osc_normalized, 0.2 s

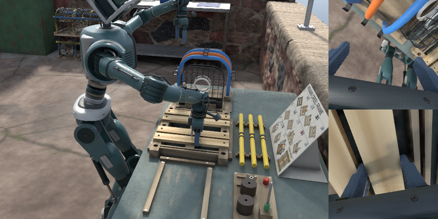R 448 -265 47, 0 0 -100, -20 -98 0, 55. L 400 363 358, 0 -1 -100, 26 -97 1, 110. Base. Camera 260 -1588 826, 2 90 -43, 100 -2 2

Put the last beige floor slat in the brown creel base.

[0.000, 0.000, -0.005, -0.001, -0.006, -0.001, -0.19, 0.000, 0.000, 0.000, 0.000, 0.000, 0.000, -1.00, 0.000, 0.000, 0.000]
